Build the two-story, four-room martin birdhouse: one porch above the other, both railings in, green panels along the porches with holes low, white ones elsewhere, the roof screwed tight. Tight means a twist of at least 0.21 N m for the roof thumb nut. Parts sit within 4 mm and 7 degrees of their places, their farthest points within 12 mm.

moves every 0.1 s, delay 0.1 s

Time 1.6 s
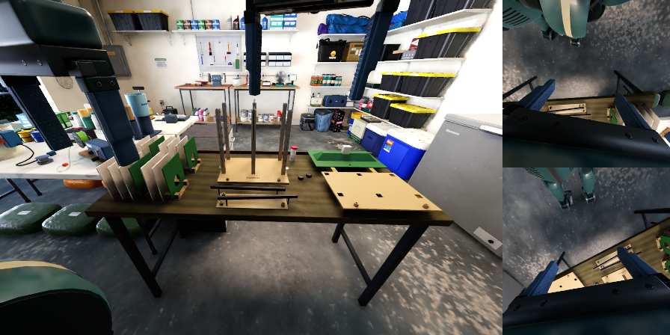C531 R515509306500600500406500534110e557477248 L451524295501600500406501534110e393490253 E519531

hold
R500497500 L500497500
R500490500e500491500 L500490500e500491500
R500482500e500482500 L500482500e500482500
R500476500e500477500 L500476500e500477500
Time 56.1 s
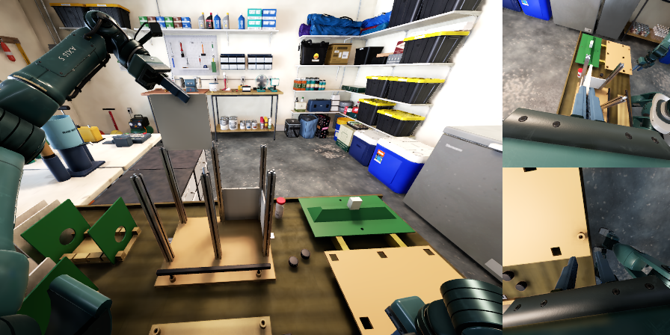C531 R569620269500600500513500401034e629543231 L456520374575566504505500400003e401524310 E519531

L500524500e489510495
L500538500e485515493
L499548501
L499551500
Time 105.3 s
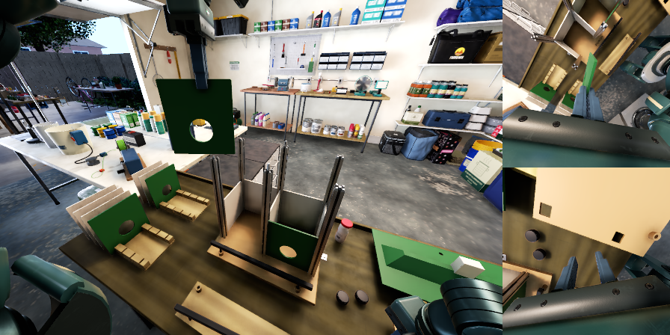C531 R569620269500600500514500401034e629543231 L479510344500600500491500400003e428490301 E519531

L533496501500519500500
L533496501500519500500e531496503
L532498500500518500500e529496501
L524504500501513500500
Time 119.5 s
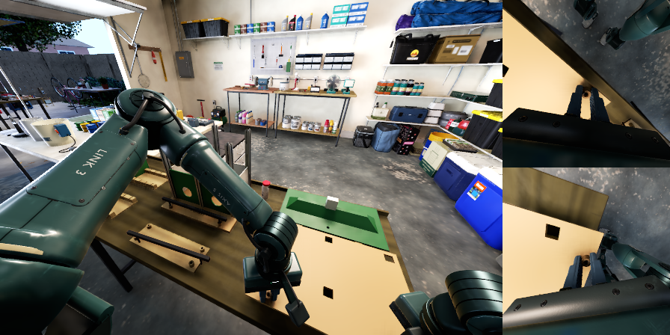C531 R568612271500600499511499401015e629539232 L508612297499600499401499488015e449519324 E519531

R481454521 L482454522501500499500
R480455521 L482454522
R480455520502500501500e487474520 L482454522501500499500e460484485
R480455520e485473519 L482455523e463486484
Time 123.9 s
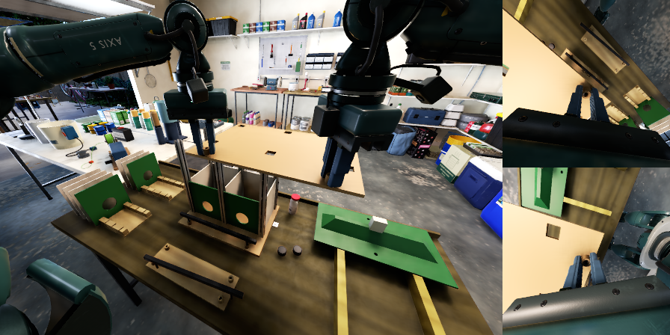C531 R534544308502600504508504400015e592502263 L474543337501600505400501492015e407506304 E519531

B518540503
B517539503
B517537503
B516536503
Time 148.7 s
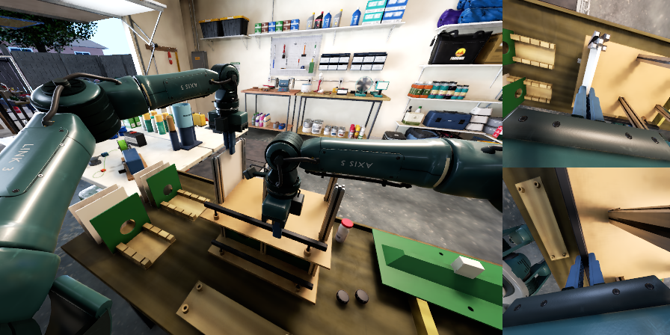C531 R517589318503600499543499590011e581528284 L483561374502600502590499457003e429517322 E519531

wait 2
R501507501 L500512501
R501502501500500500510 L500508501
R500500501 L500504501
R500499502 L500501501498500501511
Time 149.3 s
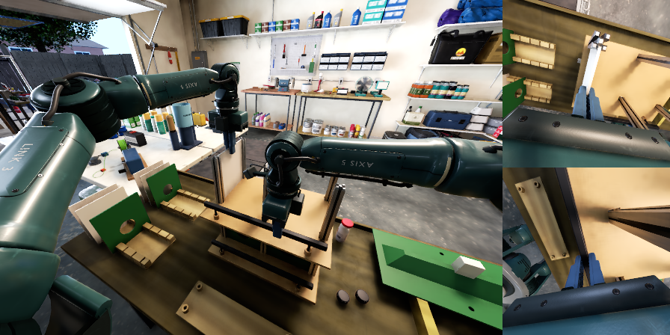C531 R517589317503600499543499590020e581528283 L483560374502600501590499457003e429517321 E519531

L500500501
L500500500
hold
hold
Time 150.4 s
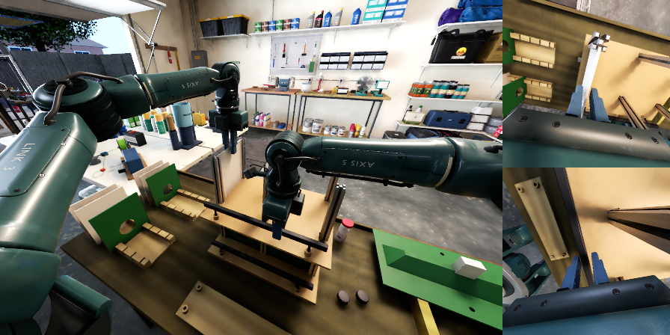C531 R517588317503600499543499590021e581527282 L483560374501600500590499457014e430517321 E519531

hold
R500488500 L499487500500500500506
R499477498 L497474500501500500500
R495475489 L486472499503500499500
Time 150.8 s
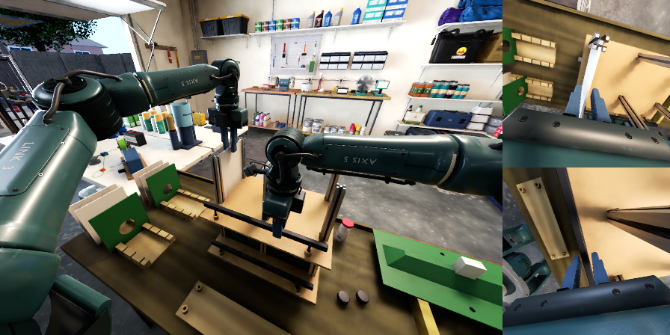C531 R517584317503600499543499590021e581525282 L483555374501600500590499457020e431515320 E519531

R491480479500500500536 L473481497504500498500
R494482474499502500500 L457495497505500497500
R502479476500505500500 L449507497506500497500
R518473483500509500500 L447517497507500497500
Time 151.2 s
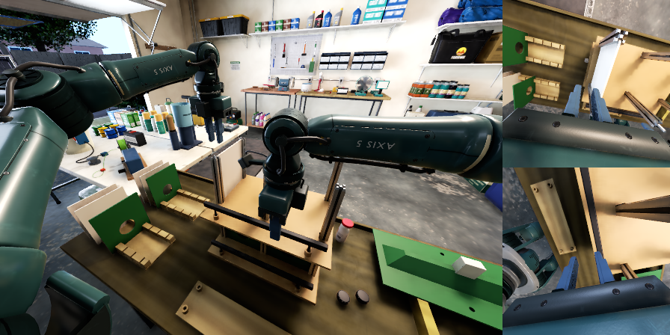C531 R515575308503600499546499589040e583520279 L467552373504600508590499457020e415516315 E519531

R532467492500511500500e526481479 L448520496507500497500
R540463497499513500500 L448522496507500497500
R541462498499514500500 L448521496507500496500
R540463498500513500500 L448521496507500496500
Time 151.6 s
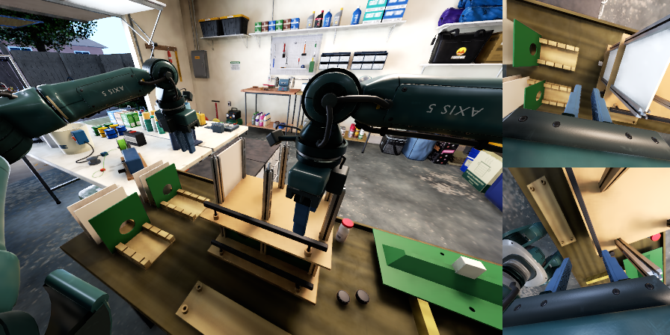C531 R530560305502600499561500579057e594513270 L445560371509598518590499457020e394526304 E519531

R539467498500513500500 L448521496507500497500
R541482498500514500500 L448521497507500497500
R544499498500515500500 L448521497507500497500
R548514497500515499500 L448522496507500497500
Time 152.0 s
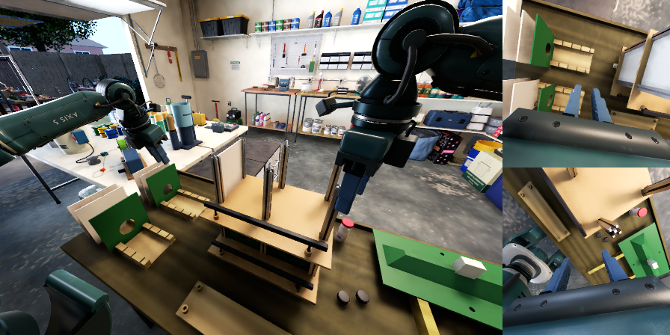C531 R547552304501600499576500565057e605512260 L423569370514595529590499457020e380538291 E519531

R550521497500516499500 L448522496507500497500
R550525497500517500500e529516472 L448521496507500497500
R550526497500517500500e527516471 L448520497507500497500
R550526497500516500500 L447521496507500497500e492521473
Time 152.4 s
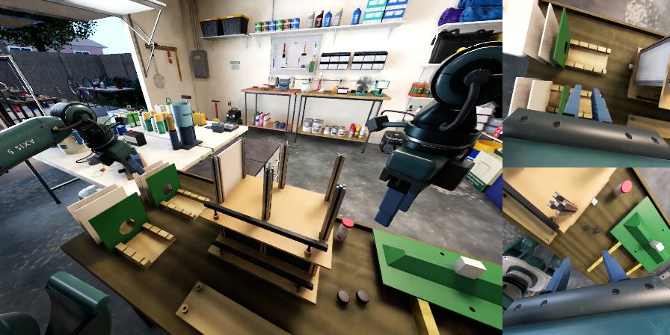C531 R568562302501600499589500545057e617519248 L401578369519590538590499457020e373547277 E519531

R551525497500516500500 L447521496507500497500
R550525497500517500500 L448521496507500497500
R550525497500517500500 L449520496507500497500
R550525497500516499500 L451520497507500497500
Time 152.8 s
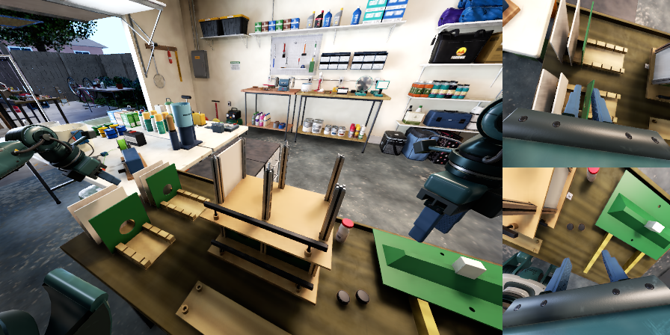C531 R589572300500600499598501522057e625527236 L378587367523585547590499457020e371554268 E519531

R551525497500516499500 L457520497506500498500e500511491
R551525497500517500500 L472521498504499499500
R551525497501517500500 L488521499
R550525497501517499500 L497514500500500500500
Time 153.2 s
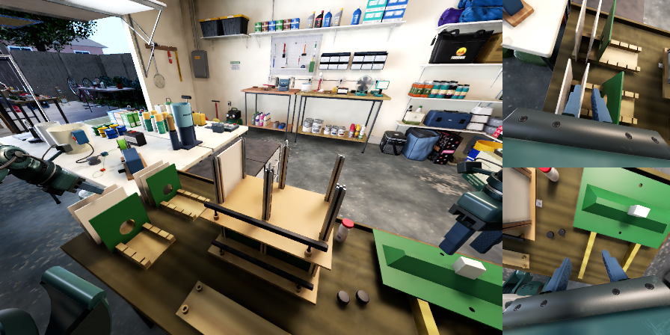C531 R610583299499600499600501498057e629534227 L366596366525581552591500458020e371558265 E519531

R550525497500517499500e504509486
R550525497500516500500e502506491
R550525497501516500500
R550525497501517499500
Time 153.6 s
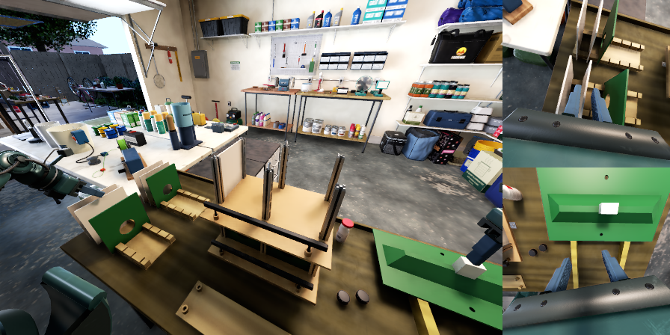C531 R631593297499600499597501474057e630536223 L366596366525582552590500457020e371558265 E519531

R550524497500517499500
R548524497500516499500
R543522498501514499500
R530520499501510499500
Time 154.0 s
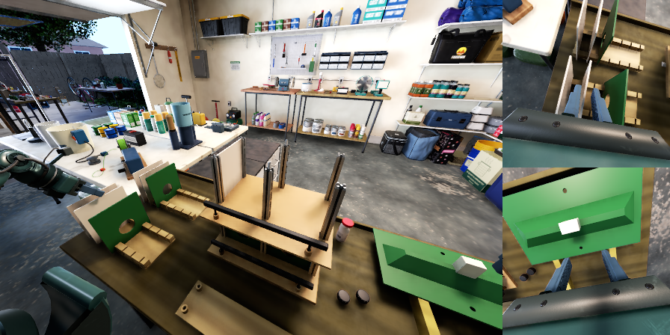C531 R651603295500600500588500452057e631540224 L366596366525582552590500457020e371557265 E519531

R517517499500505500500
R506510500500502500500
hold
hold
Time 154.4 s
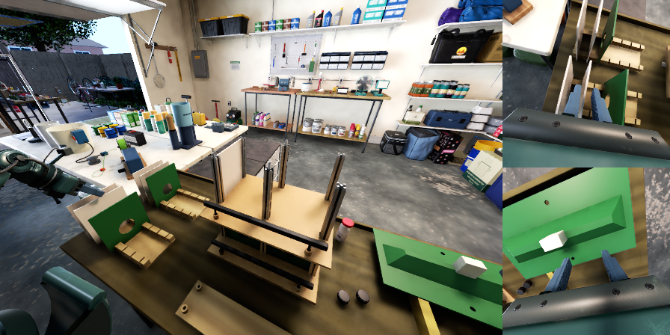C531 R656608295500600500585500448057e630542226 L366596366525582552590500457020e371558265 E519531

hold
hold
hold
R500500500 L500509500500500500496
L500517500
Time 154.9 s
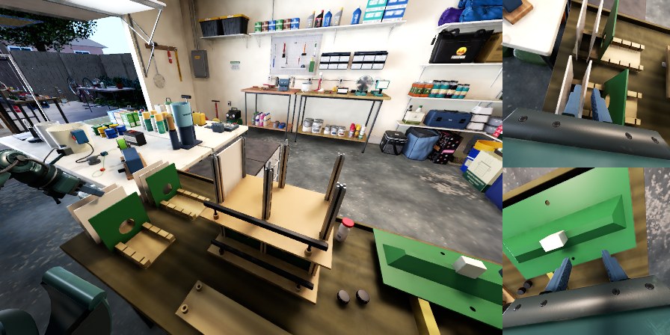C531 R656607295500600500585500448057e630542226 L366597367525582552590500457018e371558265 E519531

L500520500
L500517500
L501510500
hold
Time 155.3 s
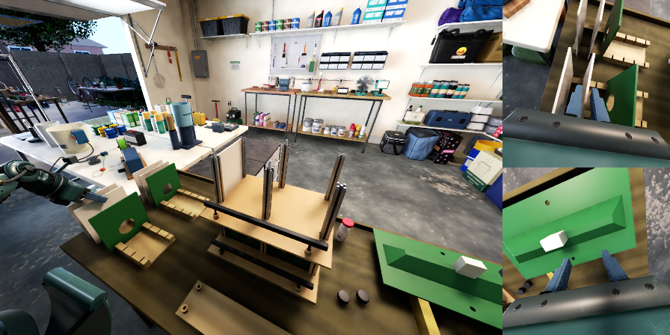C531 R656607295500600500585500448057e630542226 L366604367525582552590500457016e371558265 E519531

hold
L500500499500500500484
hold
hold
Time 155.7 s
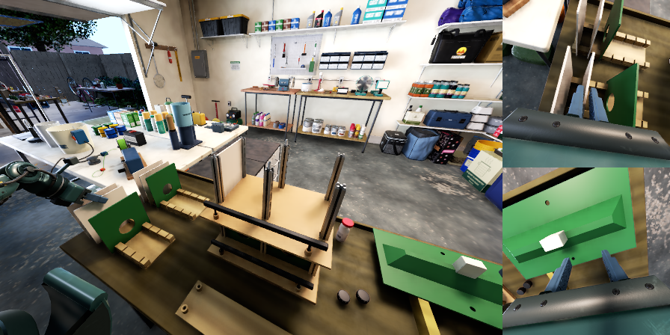C531 R656607295500600500585500448057e630542226 L366604366525582552590500457004e371558265 E519531

hold
hold
hold
L500492501
L500482501
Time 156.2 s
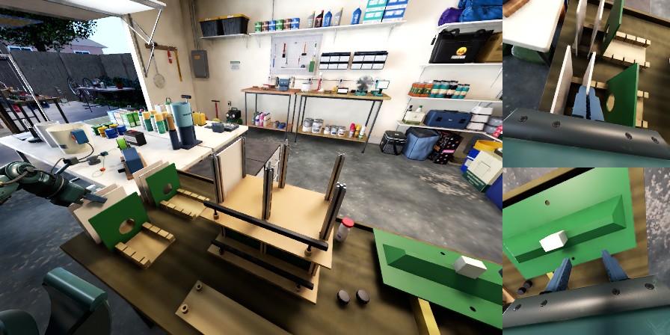C531 R656607295500600500585500448057e630542226 L366603366525582552590500457003e371558265 E519531

L501470500
L503461499
L509454499
L516450498
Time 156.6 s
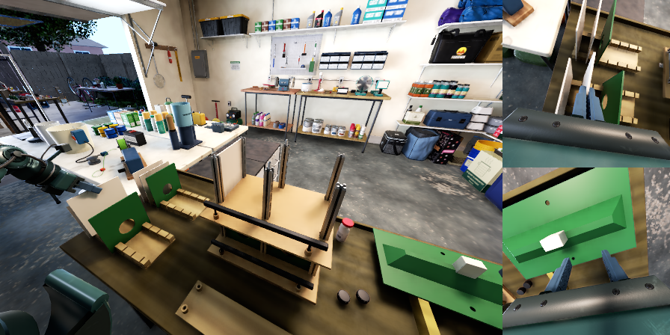C531 R656607295500600500585500448057e630542226 L368588366525582552590500457003e371556265 E519531

L521449497e501497505
L524449497e502497509
L527450498
L530454497
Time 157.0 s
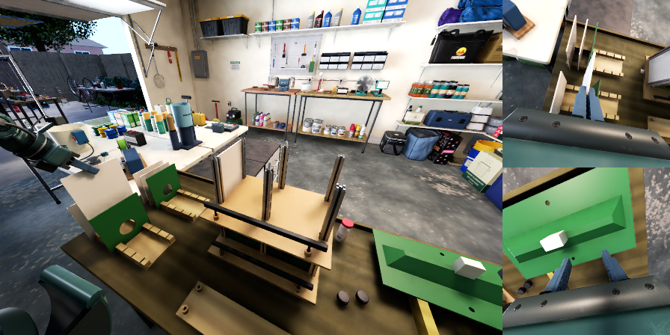C531 R656609295500600500585500448057e630542226 L377568365525582552590500457003e371555268 E519531

L535458495
L541462495
L545467495
L548472494
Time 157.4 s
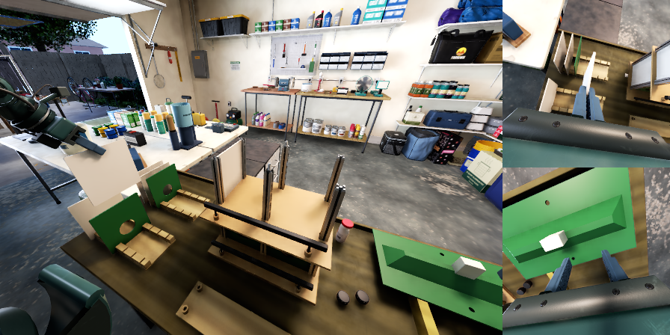C531 R656609295500600500585500448057e630542226 L394551362525582552590500457003e372550273 E519531

L549474494
L549473494
L549473494
L549473493
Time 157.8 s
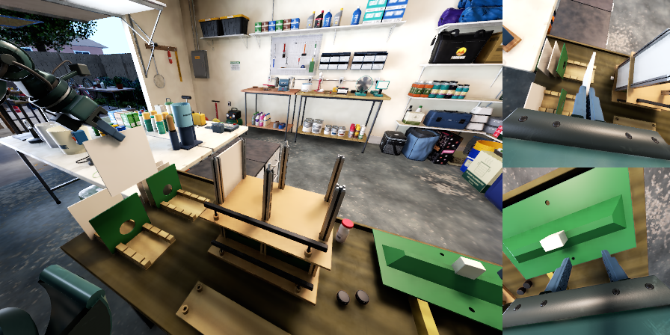C531 R656609295500600500585500448057e630542226 L414540360525582552590500457003e374544280 E519531

L549473493
L549473494
L549473494e516472522
L549474494e518469520
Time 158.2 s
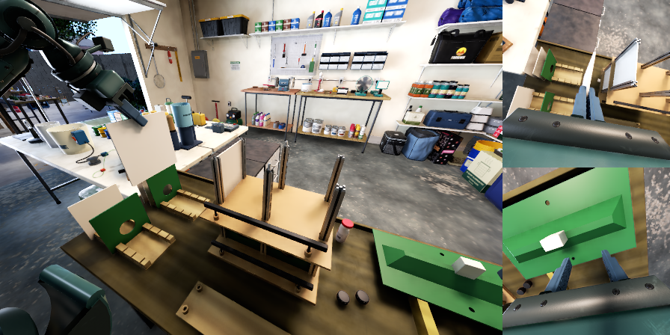C531 R656608295500600500585500448057e630542226 L435529357525582552590499457003e380533289 E519531

L548473494
L549474494
L549475493
L550477493
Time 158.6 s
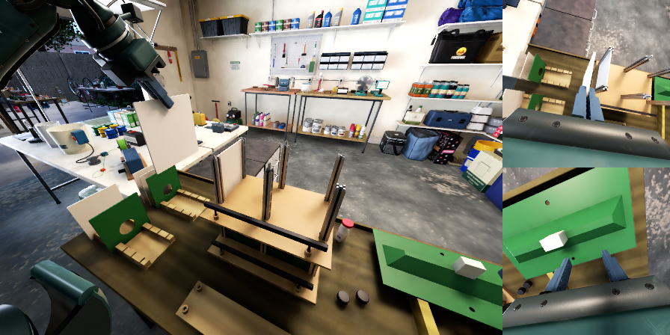C531 R656608295500600500585500448057e630542226 L456518354525582552590499457003e390520298 E519531

L552480493
L554485493e533471514
L554490494e535473512
L554492493e537475511
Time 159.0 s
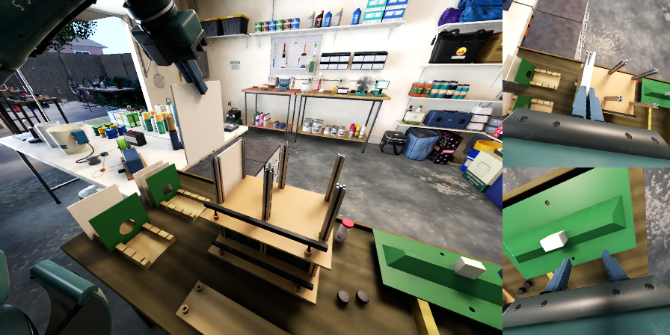C531 R656608295500600500585500448057e630542226 L478511351525582552590499457003e404508304 E519531

L555493493e540478511
L556494493e542479509
L555495493
L555496493
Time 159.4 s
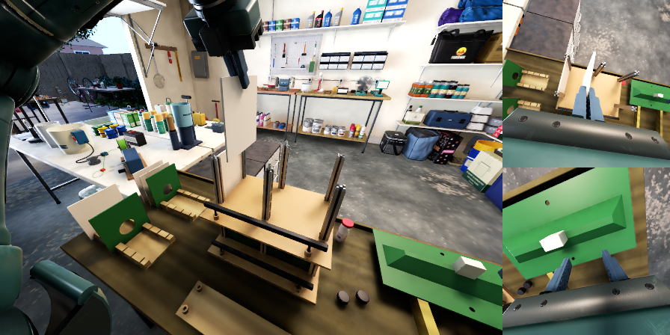C531 R656608295500600500585500448057e630542226 L501509347525582551590499457003e422499308 E519531

L555497493
L555500492
L555503492
L555504493
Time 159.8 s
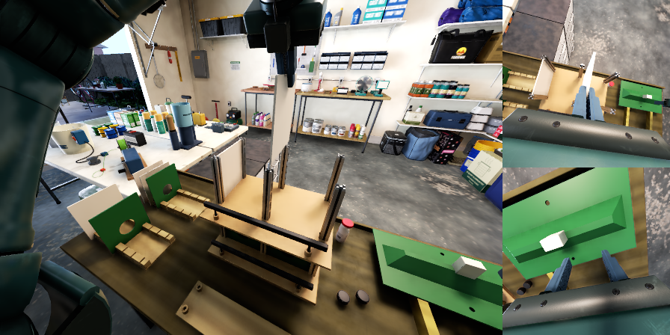C531 R656608295500600500585500448057e630542226 L524509344525582551590499457003e442494309 E519531

L555506493
L555507493
L552507494
L547507494
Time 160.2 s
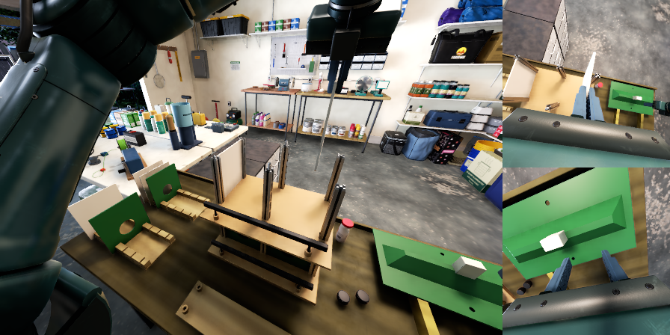C531 R656608295500600500585500448057e630542226 L547511341525582551590499457003e464494306 E519531

L533510496
L517513498
L505509500
hold
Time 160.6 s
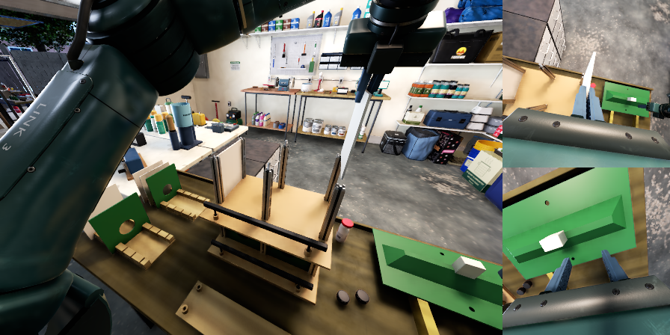C531 R656608295500600500585500448057e630542226 L557516340525582551590499457003e472496304 E519531

hold
hold
L500501499
L500503500
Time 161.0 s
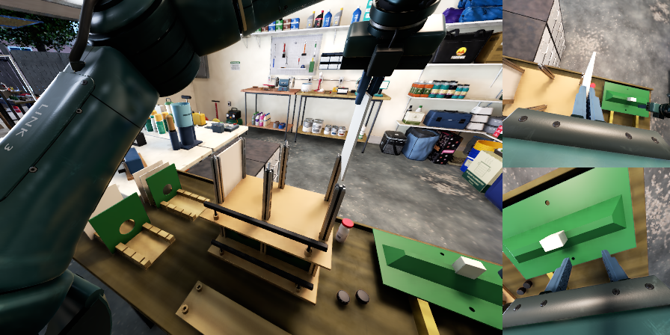C531 R656608295500600500585500448057e630542226 L557516340525582551590499457003e472496304 E519531

L500506500
L500508500e497499501
L500510500
L500509500
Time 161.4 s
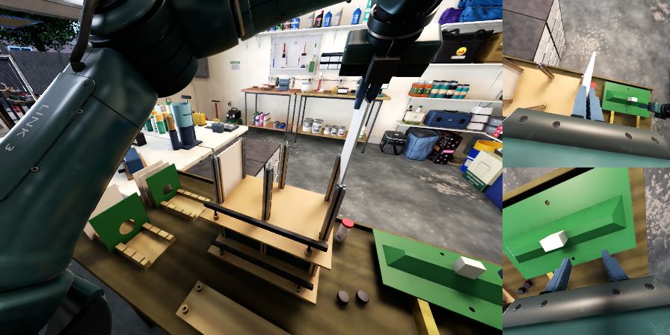C531 R656608295500600500585500448057e630542226 L557519340525582552590499457003e471496305 E519531

L500507500
hold
hold
hold
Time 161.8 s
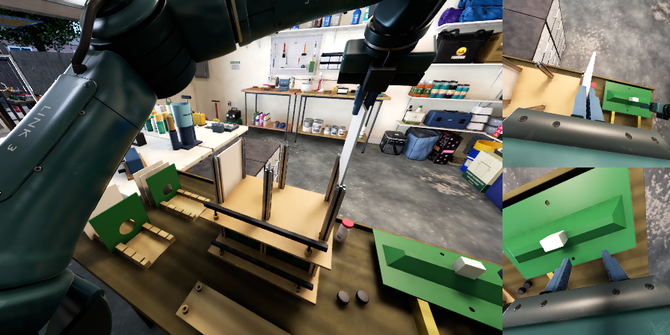C531 R656608295500600500585500448057e630542226 L557521340525582551590499457003e471497306 E519531

L500511500500500500506
L500524500
L500536500
L500539500499500500500
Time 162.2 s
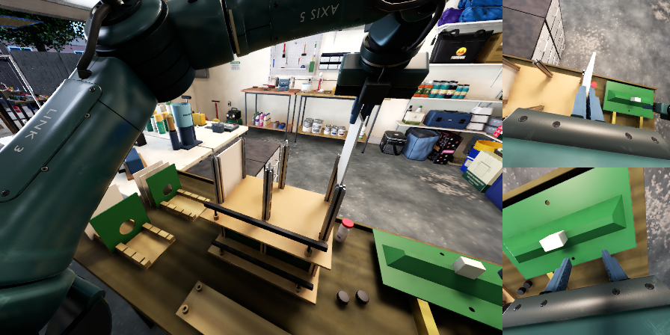C531 R656608295500600500585500448057e630542226 L557530340525582552590499457004e469499308 E519531

L500533499495500502500
L499524499489500505500
L499519498485500507500
L499518497483500508500
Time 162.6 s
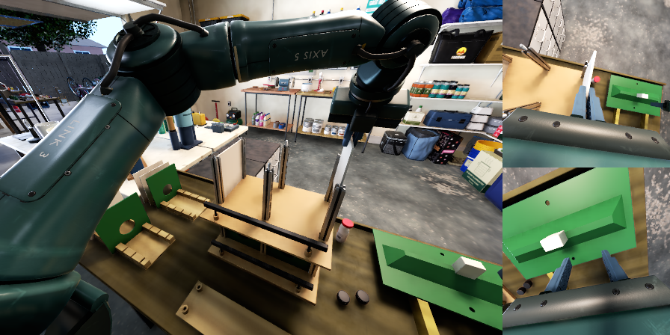C531 R656608295500600500585500448057e630542226 L557541340521589541590499457004e471504312 E519531

L499518496483500508500
L499517497483500508500
L499517497482500509500
L499517497483500508500
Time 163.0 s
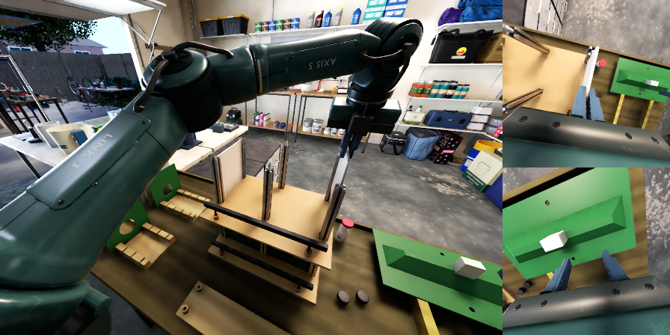C531 R656608295500600500585500448057e630542226 L556549339509598518590499457004e480511311 E519531

L499516497484500507500
L499516498487500506500
L499519498492500504500
L500522499
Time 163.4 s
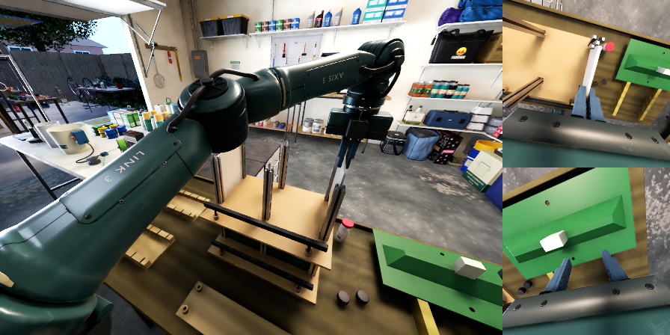C531 R656608295500600500585500448057e630542226 L556556338501600500590499457004e488518310 E519531

L499519499
L499513499500500500510
L500506499
hold
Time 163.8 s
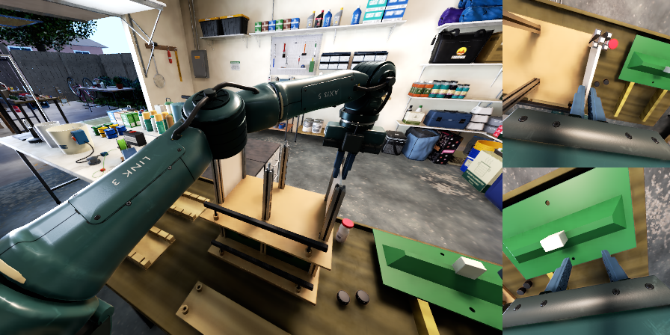C531 R656608295500600500585500448057e630542226 L556562338500600499590499457014e486520312 E519531

hold
hold
hold
hold
L500492500
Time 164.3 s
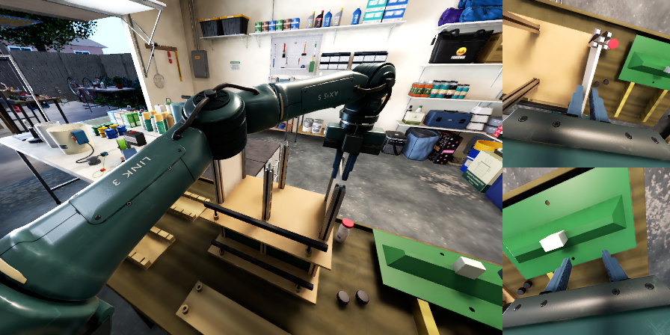C531 R656608295500600500585500448057e630542226 L556562338500600499590499457014e487520312 E519531

L500484500
L500476500
L500473500
L500477500
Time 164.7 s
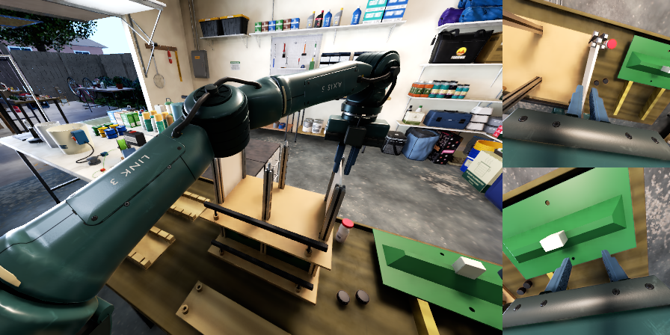C531 R656608295500600500585500448057e630542226 L556555338501600499590499457014e489517309 E519531

L500484500
L500492500
hold
hold
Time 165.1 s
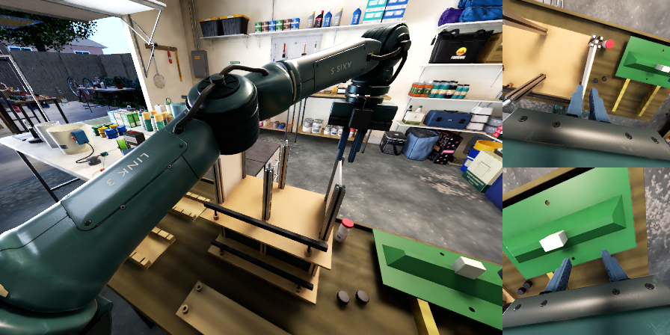C531 R656608295500600500585500448057e630542226 L556549338500600499590499457014e491515307 E519531

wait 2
B500501499
B500505491
B500512477
B500520461
B499527448
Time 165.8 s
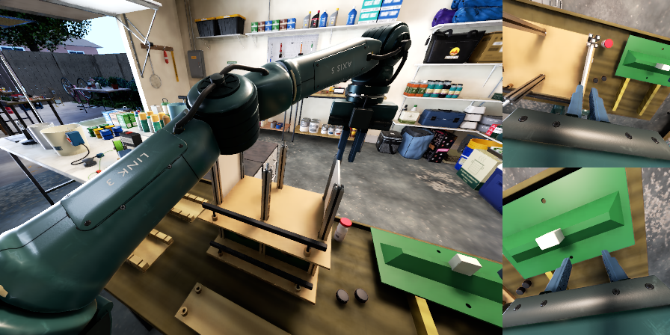C531 R656608295500600500585500448057e629542224 L556549338500600499590499457014e491515307 E519531

B499531440
B500532438
B500530441
B500525450
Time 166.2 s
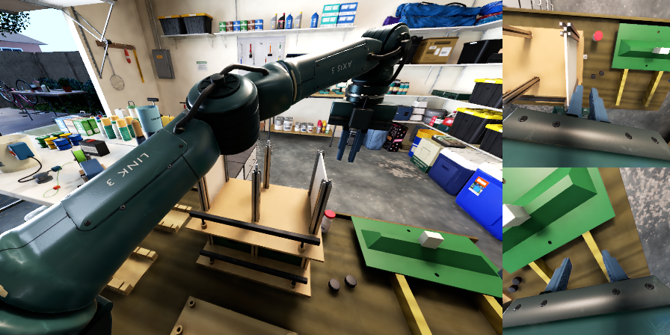C531 R656608295500600500585500448057e629542224 L556549338500600499590499457014e491515307 E519531

B500519463
B500510479
hold
hold
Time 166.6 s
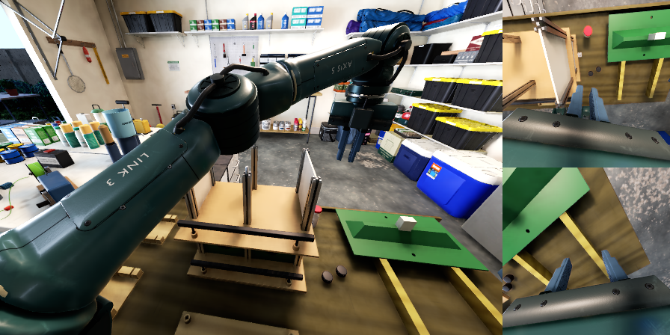C531 R656608295500600500585500448057e631542226 L556549338501600499590499457014e491515306 E519531

hold
hold
hold
hold
